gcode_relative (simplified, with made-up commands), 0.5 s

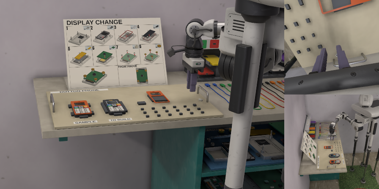R 576 -182 72, 0 0 -100, 87 -49 0, 24. Base. Camera -525 1120 633, 68 -65 -33, -68 -73 3

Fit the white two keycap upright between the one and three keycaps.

G91 G1 X-11.7 Y-36.9 Z-2.3 A0.3 B-0.1 C11.3 S24.2
